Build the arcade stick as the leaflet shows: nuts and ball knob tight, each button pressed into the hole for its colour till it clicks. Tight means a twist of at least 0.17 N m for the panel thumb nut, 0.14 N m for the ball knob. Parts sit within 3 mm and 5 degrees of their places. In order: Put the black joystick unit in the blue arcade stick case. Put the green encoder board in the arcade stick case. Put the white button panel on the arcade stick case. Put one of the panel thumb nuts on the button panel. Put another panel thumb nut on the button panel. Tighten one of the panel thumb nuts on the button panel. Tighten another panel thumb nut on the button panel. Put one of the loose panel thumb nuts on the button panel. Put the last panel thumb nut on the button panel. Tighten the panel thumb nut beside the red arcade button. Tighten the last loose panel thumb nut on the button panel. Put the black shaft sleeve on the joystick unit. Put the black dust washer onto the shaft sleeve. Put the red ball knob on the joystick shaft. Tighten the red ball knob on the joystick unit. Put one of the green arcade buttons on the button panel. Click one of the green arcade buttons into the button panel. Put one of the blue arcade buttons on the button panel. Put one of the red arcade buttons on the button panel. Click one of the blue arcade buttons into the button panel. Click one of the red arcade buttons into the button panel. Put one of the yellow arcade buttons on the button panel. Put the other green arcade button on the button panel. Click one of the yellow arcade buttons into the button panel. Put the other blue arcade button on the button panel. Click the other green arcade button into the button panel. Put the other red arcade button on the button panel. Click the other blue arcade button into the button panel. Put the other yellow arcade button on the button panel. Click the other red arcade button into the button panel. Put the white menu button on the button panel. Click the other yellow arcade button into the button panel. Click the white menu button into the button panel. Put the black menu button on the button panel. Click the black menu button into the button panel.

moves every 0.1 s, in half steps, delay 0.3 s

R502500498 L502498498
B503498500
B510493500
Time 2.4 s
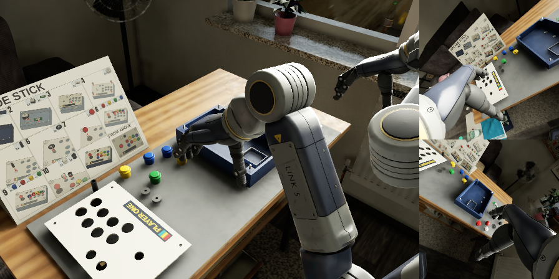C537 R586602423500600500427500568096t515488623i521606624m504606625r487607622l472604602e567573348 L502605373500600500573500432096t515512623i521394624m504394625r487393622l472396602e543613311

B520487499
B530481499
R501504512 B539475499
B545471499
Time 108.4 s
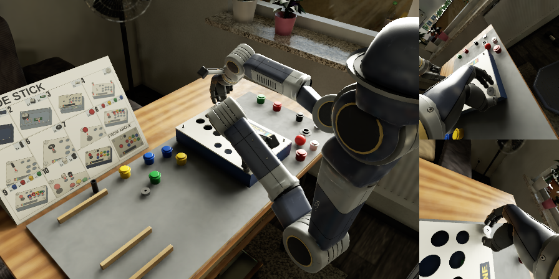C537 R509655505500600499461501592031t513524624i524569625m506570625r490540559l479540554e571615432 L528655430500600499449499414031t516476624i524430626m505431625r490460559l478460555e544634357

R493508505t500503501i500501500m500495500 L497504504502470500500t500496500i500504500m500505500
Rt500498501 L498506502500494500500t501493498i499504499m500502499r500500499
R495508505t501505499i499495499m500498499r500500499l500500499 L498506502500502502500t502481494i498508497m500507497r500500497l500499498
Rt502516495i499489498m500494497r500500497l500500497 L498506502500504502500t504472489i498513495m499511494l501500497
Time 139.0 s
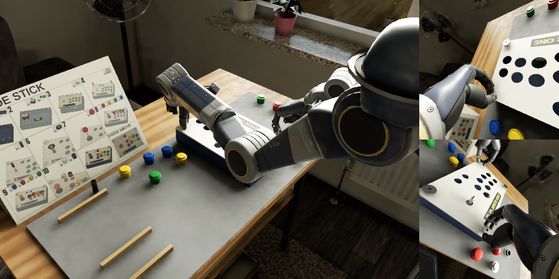C537 R556654459501600500423501564016t515532624i523563625m505562624r490541557l478541552e635631411 L480655476499600499500499400016t518468624i523438625m507437626r490459558l479460553e516613392

Rt502521493r500502499 L500542496491502491500t495486495i499505498
hold
Lt496486495i499506498m500510496
Rt501515495i499492498m500494498 Lt497489497i500504499m500508497
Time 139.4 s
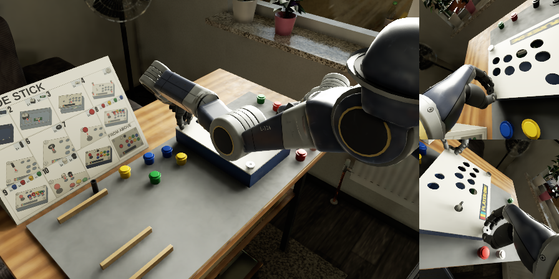C537 R556654459500600500454500589016t515532624i523563625m505562624r490542556l478542551e633632415 L480655476499600500462500407016t517468624i523438625m506437626r490458556l478459551e509603397

R497504504500500500500t500504499i500498500m500498500 Lt499497499i500501500m500502499
R497504504500492500500t500499500i500501500m500501500r500499500 L498540498491492491500t500501500i500499500m500499500
R496506502500458498500t500498500i500502500m500503500 L494528503493460495500t500502500i499497500m500498500
R496506500500424498500t500498500i500504500m500504500 L495520507496424497500t500503500i499497500m500497500
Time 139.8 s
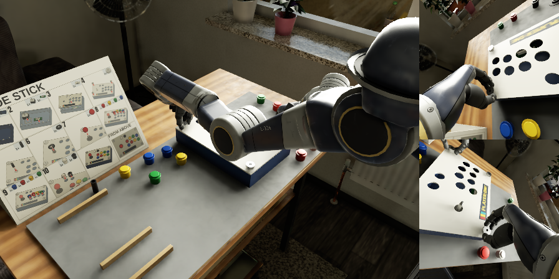C537 R556654459500600500454500589016t515532624i524563625m505562624r490543556l478542551e633632415 L480655476499600500462500408017t516469624i524438624m507437626r490458556l478458551e509603397

R498506500500410500500t499496500i500505500m500505500 L499516506496410497500t500503500i500497500m500494500r500500501
R498504502500408500500t499494500m500504500r500499502l500499501 L499508506498408498500t500505500i500495501r500502503l500501501
R495504505500408502500m501504501r500498506l501498505 L497506506500408500500t499504500r500502506l501502505
R494504503498408502500t500498500i500501500r500499505l500499504 L495508507500408500500i500498500r500501504l500501504
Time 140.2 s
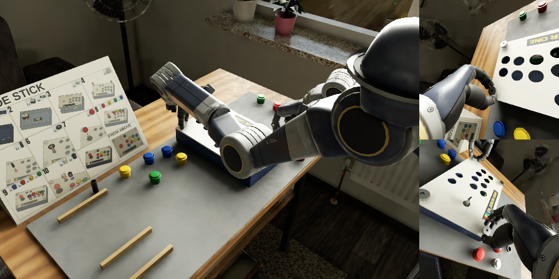C537 R556654460501600500424501566023t516528624i524566625m505565625r490542556l478542551e635631412 L480654476500600500499500400024t516473624i523435625m507434626r490458556l478458551e514611393

R496504500498408500500i500501500l500499503 L493506509500408500500r500500503l500501503
R496504500500408500500t500506500i500496500m500495500r500500505l501499505 L493506509498408500500t500494500i501505500m500506500r500500505l501501505
R496506502500408500500t500505500l501499504 L493504509498408500500t500495500i501504500
R496506502498408500500t500505500m500495500 L493508511498408502500t500495500i500505500m500506499
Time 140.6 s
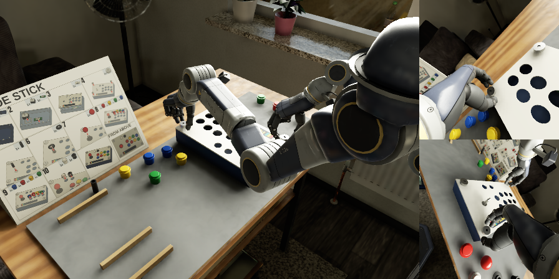C537 R556654460501600501400501502032t515523624i524569625m506570625r490541561l478540555e630633416 L480654476501600500563500422032t515477624i523430625m507430626r490459561l478460555e524619390

R496504502498408500500t500504500i500496500m500495500l500500501 L495520507494406501500t500496500i500505500m500505499
R497504504500418500500t500499500i500496500 L496526502492416501500t500496500m500501500
R497504504500454498500t500501499i500501500m500499499 L496522502492452501500t500494498i499503499m499503499l500500499
R498504502498496498500t501513496i499496498m500495497r500500499l500500499 L497520504494496499500t502482494i498507497m499508496r500500497l500500498
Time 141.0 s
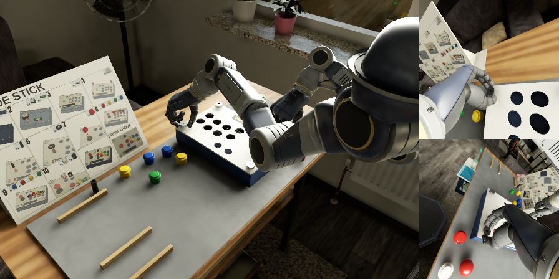C537 R556654460500600501423500437022t515528624i524565625m506564625r490541565l479539559e617634429 L480655476501600500598499480021t515471624i524435625m507436625r490460566l479461560e529613399

R498504500500546500500t502524492i498490497m500490495r500500497l501500497 L495510507498546498500t504478492i498509497m499510496l500500497
R498504500500586500500t502520494i499491497 L493500509500586500500t505477492i499509497m500510496r500500497l501500497
R496504500500602500500t503522493i499490497m499489496r499500497l501501497 L495498507500602502500t504475490i499510496r500500497
R496504500500604500500t505526490i498488496m499487494r499500497l501500497 L495498509500604502500i499512496m500510496l501499497
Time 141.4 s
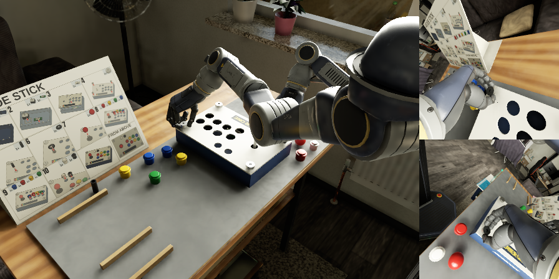C537 R556654460500600500438500421018t515530623i524564625m506562625r490541565l479539559e611633437 L480655476501600500600499503017t514470624i523438625m506438624r490460564l479461558e529604407

R496504500500604500500t505527489 L495498509500604500500t501476491r500500497e485544427
R496504500500602500500t505526490r500501497l500500498 L495498509502602500500t501478492l500500498e475528443
R496504500500598500500t504525490i498489496m500489495l500500498e576470410 L495498511502598500500t501480493i498512496m499509496r499500497l500500498
R496504500502594500500t504524491r500501497 L495506511500594498500t501482494i498511497m499508497
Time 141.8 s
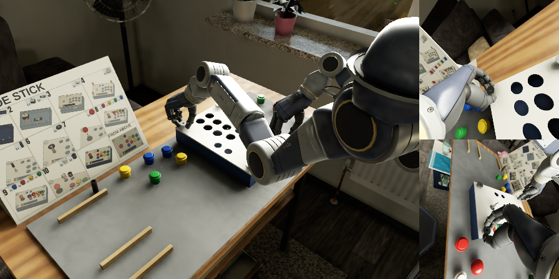C537 R556654460501600500401501485016t514531624i524563624m506561624r490541561l479539555e624634422 L480655475500600499575499434016t516468624i524437625m506439625r491460561l480461555e528617393

R496504500502592502500t504522492i499490497m499490496l500501498 L495514507500592496500t501484495i498509497m500507497r500499498
R494504501500590502500m499490496r500501498 L496524502497590494500t501485496i498508498m500506498l500499499
R494504501500586502500t503517494i499492498m500492497 L500538498493586491500t500488497i498506498m500504498r500499499
R494502503502558502500t501507498i499497499m501497499r500500501l500500501 L501542494491556489500t500495499i500503499m500502499
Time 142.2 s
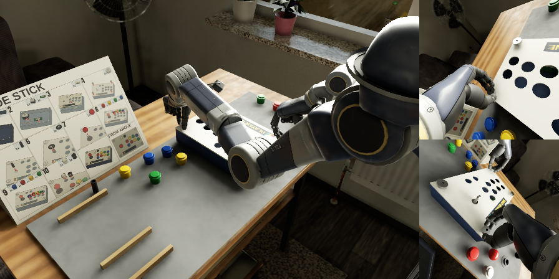C537 R557654460502600500412502547016t515532624i523563625m506561624r490541558l479539553e634631412 L480655476500600499521499402016t516469624i524437625m506439625r490460558l479460553e518616389

Rt500499500i499501500m501501500l500499501 L499542494491518491500t500500499i501500500m500499500r500501501l500501501
R494504501500472500500t500499500i500502500m500502500 L498532498493470495500t500501499i501498500m500498500
R496504500498430500500t500498500i500504500m500504500 L498524502496430497500t500502499i500497500m500496500
R496504502500412500500t500497500i500504500m500504500 L500520502496414497500t500503500i500495500m500495500
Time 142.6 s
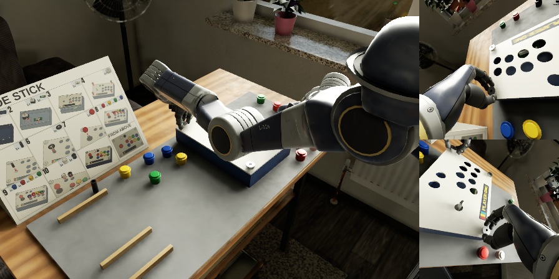C537 R556654460501600500452500588017t515531624i523563625m506561625r490542557l478540552e633632414 L480654476499600500464500407017t516470625i524437625m506440625r490459557l479459552e508603396

R496504502502408500500t500495500i500506500m500506500r500499503l501500502 L498514502498408498500t500505500i499495500m500493500r500500502l500500502
R496504502500408500500i500504500m500505500r500499505l501499503 L497512504498406500500m500494500l501501503
R494506503500408500500i500501500l501500505 L497514504498408500500t499502500i499498500r500499504l501500504
R494506503500408502500r500501503 L495510505500408500500r500500504l500500503
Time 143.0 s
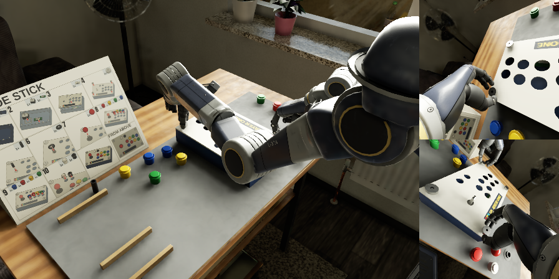C537 R556654460501600500421501561024t515528624i523567625m507566625r490542558l478539553e635631411 L480653476500600500503500400024t516474624i525434625m506436625r490460558l478461553e515613391

R496504500498408500500t500503501m500497501r500500504l500500504 L493508505500406500500t500496500i500503500m501503500r500500505l500500504
R498504502500408500500t500504501i501491501m500496501l500500502 L493510507498406500500t500495500i500505500m501504500
R498506502500408500500m500495500r500499502 L493512507498408502500m500504500
R498506502498410498500t500505500i500495500m500494500 L495520505494408503500t500496500i500505500m500504500
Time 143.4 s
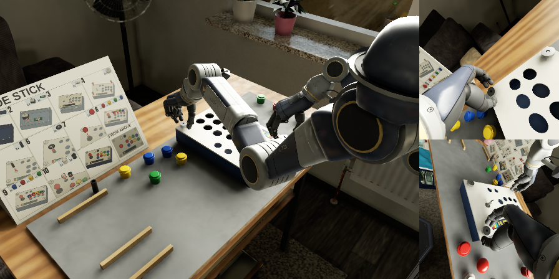C537 R556654460500600501401500487031t515524624i523570625m507570625r490541564l479539558e627633418 L480654476501600500573500432032t515477624i524430625m506430625r491460563l479461557e524618390

R498506502498414498500t500505499i499498499m500497499 L496530498490410501500t500497500i500504500m500504500
R497504504500444500500t501514496i499494498m499494498r500500498l500501499 L496526498492442501500t500497500m500504500
R497504504500486500500t502524491i498489496m499490495r500500497l501500497 L496524500494486501500m500501499
R496504500500538498500t501524491i498488496m499488495r500500497l501500497 L495516505496538500500t501486496i499507498m499506497r500500498l500499498
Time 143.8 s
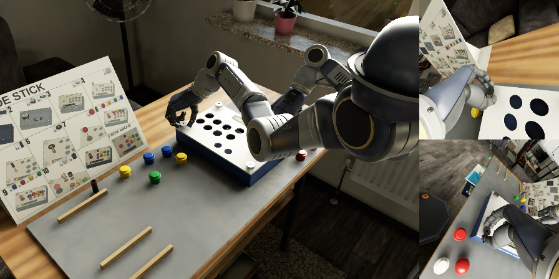C537 R556654459499600501432500427020t515528625i524563626m507564626r490540566l479539559e615633432 L480655476501600500600499494021t515472624i524436625m506435625r490460566l479461559e527610402

R496504500500582498500t500520493m500489496r500500497l501500497 L495506507498580500500t502475491i498512496m499511495r500500497l501500497
R496504500502600500500t500516495i499491497m500492497r500500497 L494504503498598500500t503473489i498511495m499512495l501500497
R496504502502602500500t502518494i499490497m500491496r500500497l500500498 L494504501498604500500t502475490i498512495m500513495r500500497l501500497
R496504502500602500500t503519494m500490496r500500497l500500498 L492504503500604500500t500477491i498512496m500512495r499500497
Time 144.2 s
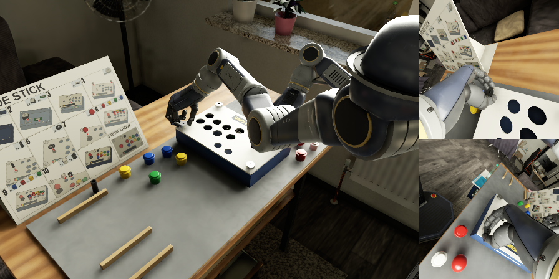C537 R556654460500600500428500430016t515532624i524562625m506563625r490540563l479539557e613633435 L480654477500600500599500490017t516470624i523440625m506437624r491460565l479461558e528606405

R496504502500600500500t503517494i498491497m500491496l500500498e585478399 L492504503500602500500t498478492l500500498e482536438
R496504502500596500500t503516495m500492497r500501497l500501498 L491504505500598500500t497479492i498512496r500500497l500500498
R496504502500594500500t502514495i497492497l500501498e563472422 L491508505500594500500t496481493i498511496m500510496l500500498
R496504502500592500500m500493497 L490516503500592498500t495483494i498509497m500509497r500499497l500499498
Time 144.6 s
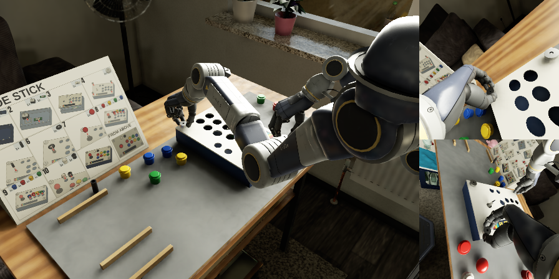C537 R556654460501600500400501491015t514532624i525561625m506563625r490540560l479539554e627633419 L481654476501600499571499430014t519468623i524439625m506438624r490460561l479461555e525618391

R494504503500590500500t502513496r499501499l500501499 L490526501497592494500t495485495i498508497m500508497
R494504503500588500500 L492540497493590491500t496488496i499507498m500507498
R497504504502564500500t501506499i499496499m500497499 L491546495493564491500t499494498i500503499m500503499r500500501
R497502504502528500500t499500500i500501500m500501500r501499500l500499500 Lt501500500i500499500m500499500r500501501l500501501
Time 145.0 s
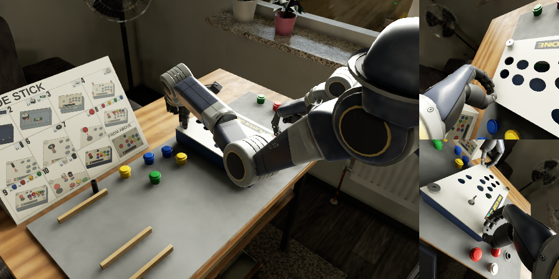C537 R556654459501600500419501559016t515532624i524562625m506563625r491541557l479540552e634631411 L481655476500600499508499400015t518468624i524440625m506438625r490460558l479460553e516614390

R496504502500480500500t500499499i500502500m500502500 L492536499493480495500t501500500i500498500m500498500
R496506500498436498500t500498499i500503500m500504500 L492524503496438497500t499502500i500497500m500497500
R498506500500414498500t500498499i500504500m500505500 L495518505496414498500t499502499i500497500m500496500
R498504502500408500500t499495500i500506500m500505500r499500503l500500503 L497512504498410498500t498505499i500493500m500495500r500500502l501500502
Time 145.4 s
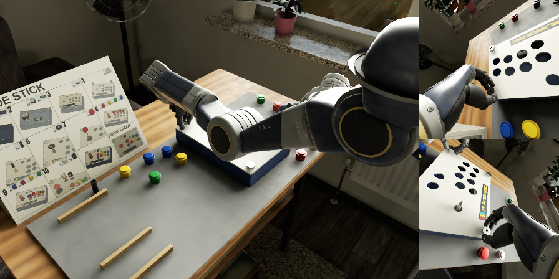C537 R556654460500600500452500588019t515529625i524563625m506563625r490541557l478541551e633632414 L480654476500600500465500406018t519471624i524438625m506437625r490460558l478460553e508603396

R496504502500406500500r499499504l500499503 L497508506500410500500t498504500m500496500r500500503
R494506501500406502500r499501505l501499506 L495508507500408500500m500497500r500501503l500499504
R496506500498408502500r500500505 L495508507500408500500t498501500r500500502l500500503
R496506500498408500500t500501500i500499500m500499500r500500505l501500504 L495506507498408500500t498499500i499501500m500501500r500499505l500500504
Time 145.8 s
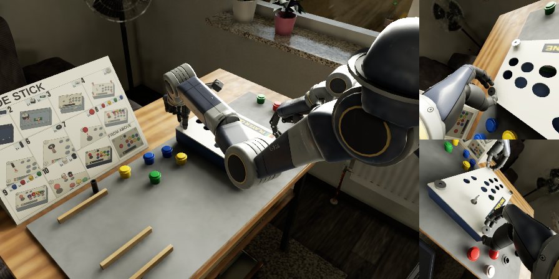C537 R557654460501600500409501542029t515525624i524568625m506569625r490540559l478540553e634631411 L480654476500600500526500403028t518475624i524432625m506432625r490460559l479461554e516615389

R496506502498408500500t500504500i500496500m500496500 L495506509498408500500t499496500i499504500m500504500
R496504502498408500500 L493508511498408500500i500504500
R498504502500410500500t500503500i500496500m500496500l500500501 L493516507494408501500i500504500m500504500
R498506502500410500500t500503500i500496500m500496500 L494526503490408501500t500497500i500504500m500504500
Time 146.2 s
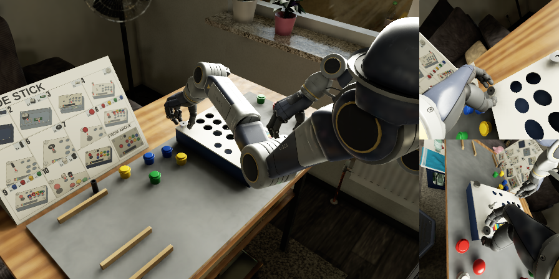C537 R556654460500600501404500473030t515524624i524569625m506569625r490540565l479539559e625634421 L480654476501600501582500443030t515476624i524431625m506431625r490460564l479461558e524618391

R496506502498438498500i500496500m500496500 L496526500492436501500i500504500m500504500
Rt500503500i500497500 Lt500497500
R496504500500528500500t500503500i500501500m500501500 L495516505496526498500t500499500i500501500m501500500
R498504500500574500500t500501500i500499500m500499500 L495506509498574500500t501487497i499505498m500505498r500500498l500500499
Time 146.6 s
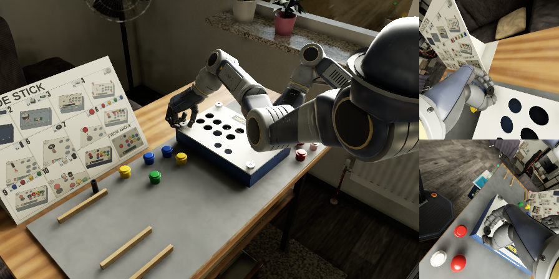C537 R556654460499600501436500423022t515528624i524565625m506565625r490540566l479539560e613633435 L480656476501600500600499500022t515472624i524435625m506436625r490460566l479461559e527606405

R498502500500598500500t502513497i499493498m500494498r500500498l500500498 L497504504498598500500t503477492i498510496m500510495r500500497l500500497
R496502502500604500500t504524492i498487496m499487495r500500497 L496504502500604500500t503473489i498512495m499513494l501500497
R495504505502604500500t504528489i498486495m499484493r500500497l501500497 L492504503500604500500t500475490r500500497
R495502505502602500500t503524490i498488496r500500497 L493504505500602500500i498513495m499514494r500500497l501499498e480536434
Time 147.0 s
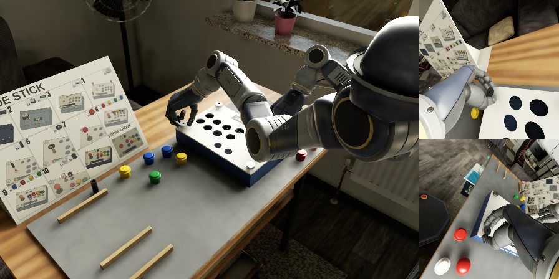C537 R556654460500600500425500434020t514529624i524564625m506564625r490540566l479539560e616634432 L480655477500600500599500484018t516471624i523439625m506437625r490459566l479461559e527610401

R497502504502598500500t501523491r500500497l501501497e577472404 L493504507500598500500t497476491i498514496l500500498
R497504504500594500500t501521492i498489496m499486494r500500497 L491506507500596500500t497477491i498513496m500513495r500500497l500500498
R496504502500592500500t500518494i498490497m499487495r500500497l500500498 L491514505500594498500t497479492i499511496m500512495l500500498
R496504502500590500500t500517495i498492498m500489496r500501497l500500498e538480449 L490524501497590494500t496481493i499509497m500510496r500499497l500499498
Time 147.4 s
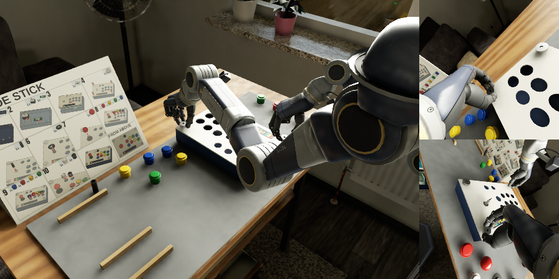C537 R556654460501600500401501516015t516532624i524561625m506563625r490540562l479539556e629633416 L481655476500600499552499415014t519468623i523439624m506438625r490460561l479460555e522618389

R496504502500590500500t500515495m500490496l500500498 L492536497493590491500t496484495i499507498m499508497l500499498
R496502502500570500500t499513496i498493498m500491497r500501498l500501498 L493542495493570491500t496486495r499499498l500499498
R497502504502534500500t499510497i498494498m499492497 L491544495493532491500t496488496i499506498
Rt499509497i499496498m499493497r500501499l500501499 Lt496488496i499505498m500507497r499499499l500499499
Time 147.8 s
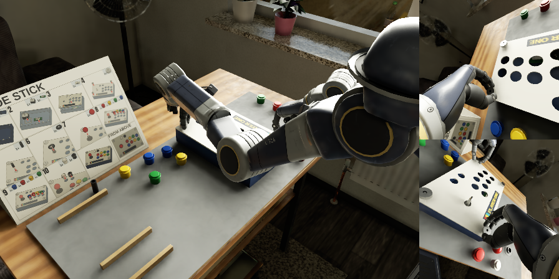C537 R556654459501600499434501575016t516531624i524561625m507563626r490540558l479540553e634631410 L481655476500600499485499401015t517468624i524440625m507438625r491459558l479460553e512612390

R498504502500500500500i499497499l500501499 L493544493t496487496
Rr499501499 Lt496485495i499507498m500509497r500498499
R496502502t499513496i499494498m500492496r499501499 Lt497483494m500510496
Rt499507498i499497499m500496498 L493546495489500493500t498491498i499504499m500505498r500499500
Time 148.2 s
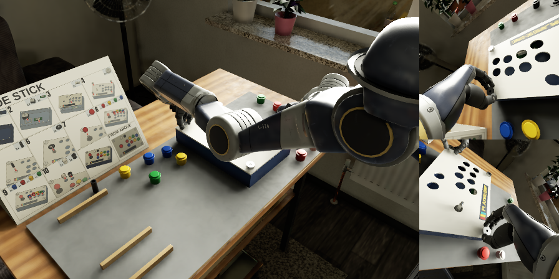C537 R556654460500600500454500589017t516530624i524561625m506562626r490541557l478541552e632632413 L481655476500600500462500407016t517469624i524439625m506438625r490458556l478458551e507603395

R496504502500500500500t499500500i500500499m500500501r501500501 Lt501500500i499500500m499500500r500501500
R496504502500480500500t500498500i500502500m500502500r501499501 L492538497491480495500t500502500i500498500m499499500
R498506500498442498500t500497500i500503500m500503500 L490526503494444497500t500502500i500497500m500497500r500501500
R498506500498416498500t500497500i500504501m500504500 L493518505496418497500t499503500i500496500m500496500
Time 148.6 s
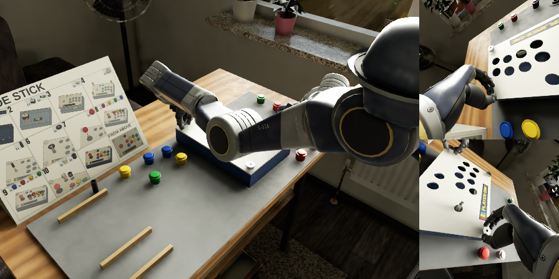C537 R556654460500600500454500589017t516530624i524561625m506563625r490542556l478542551e632632413 L481655476500600500462500408016t516470624i524440625m507437625r490457556l478458551e507603395

R496504500500408500500t500495500i500507500m500506500r500499502l500499502 L497512504498410498500t499505500i500494500m500494500r500501502l500501501
R496504500500408502500t499497500r499500504l501497503 L497508506500408500500i500494500r500503503l501503503
R496504502500408502500r499499503l500498505 L497506506500408500500t499503500r500501506l500501504
R494504503500408502500i500501500 L495504509500408500500t499501500l500501503
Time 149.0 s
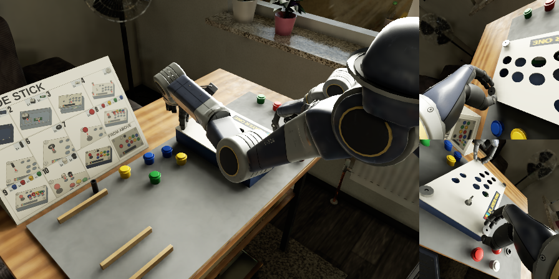C537 R557654460501600499420501560025t516526624i524566625m506566626r491541557l478541551e634631410 L480654476500600500505500400024t517473624i524435625m506433625r490458556l478458551e512612390

R494506501500408500500r500501504l500500502 L493504509500408500500r500501503l500500502
R496506500498408500500t500505500i500492500m500495500r500500505l501500504 L493506509500408500500t499495500i500505500m500505500r500500504l501501505
R498506502498408500500i500496500 L493506511498408500500i500509500r500500504
R498504502498408500500i500495500m500495500 L493512509496408500500i500504500m500505500
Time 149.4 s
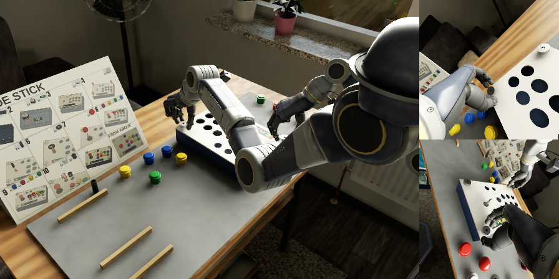C537 R556654460500600501400500495032t515524624i524570625m506570625r490540561l478539556e628633417 L481654476501600500568500427032t516477624i524430625m506430625r490460562l478460555e521618388

R496504502500408498500t500504500i500496500m500495500r500500501 L494524503492408501500t500496500i500504500m500505500
R496504502500430498500t500501500 L494526501490428501500i499500500
R496506502498468500500t500507498i499498499m500497498l500500499 L496522502492466501500t500496500i499500500
R496506502500518500500t501518494i498492497m500493496r500500497l500500498 L495516505496516498500t501490497i499505499m500504498r500500499l500500499
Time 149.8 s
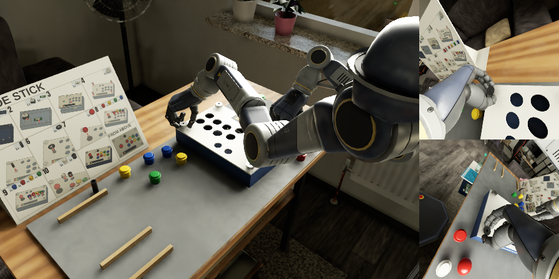C537 R556654460499600501427500431022t515528624i524565625m506565625r490540566l479539560e617634431 L480656475501600500599499488021t515472624i524436625m506435625r490460566l479461560e526612399

R498504500500566498500t502526489i498488495m500489494l501500497 L495508507498566498500t503480493i499509497m500508496r500500497l500500497
R496502500500596500500t503526490i498487495r500500497 L495502507500596500500t503479492i499510497m500510495l501500497
R496504500500606500500t504524491i498487496m500488495r500500497l501501497 L495500507500606500500t503477492i498511496m500511495r500500497
R496502500500606500500t505527489i497486495m499487494 L495500507502606500500t501478492i498512496r500500497l501499497
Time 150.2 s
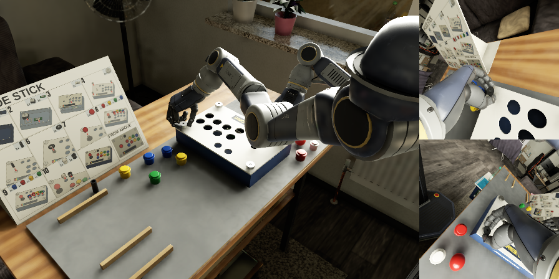C537 R556654460499600501439500421017t515531624i524563625m506562624r490540565l479539559e613633436 L480655476500600500600500504019t514471624i523436625m506438626r490460566l479461560e526605406

R496502502500604500500m499487495r500500497l500500498 L495500509502604500500r500500497e481538430
R496502502502600500500t506524491i498488496m499488495r500500497l500500498e578472398 L495500509502602500500t499480493i498511497m500510496r500500497l500500498
R496504502502598500500 L495504509502598500500t499481493m500509496r500500497l500500498
R496504502500596500500t505522492m500490496r500501497l500501498 L495512507500596498500t499482494i498511497l500500498
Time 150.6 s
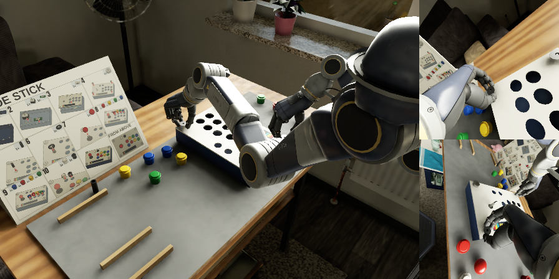C537 R556654460501600500400501494015t513532623i524562625m506562624r490540561l479540555e625634420 L480655476500600499569499427015t517468624i524437625m506439625r490460562l479460555e524618391

R496504500500592502500t503521493i498488497m500492497l500501498e538478447 L495520505497594494500t498484495i499510497m500508497r500499498l500499498
R496504500500590502500t503520493i498489496 L496534498493592491500t498485495r500499498
R494502503500570500500t501510497i499494498m500496498 L495540495493570491500t499492498i499504499m500504499r500500499
R494502503502536500500t500499500i500499500m500499500r500499501l500499501 L495542493491534491500t501500500i499499500m500501500r500501501l500501501
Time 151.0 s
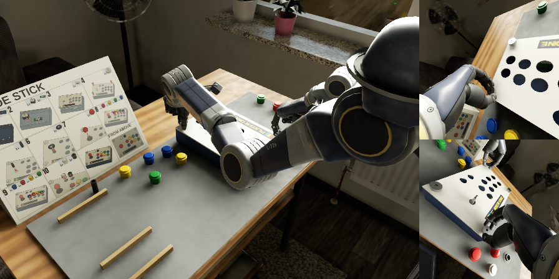C537 R556654460501600500417501556015t515532623i524563625m505561624r490540558l479540553e634631410 L480655476499600500511500401016t517468624i524437625m506439625r490460559l479460553e514615388

R494504503500490500500t500499500i500502500m500502500 L496534497491488493500t501501500i499498500m500499500
R496506500498442500500t500499500i500503500m500503500 L494524503495444495500t501502500i500497500m500497500
R498506498500416500500t500498500i500504500m500505500 L496518502498416496500t501502499i500496500m500495499
R496504500500410500500t500495500i500506500m500507500r500500502l501500502 L498512504498408498500t500504500i500494500m500493500r500500502l501500502
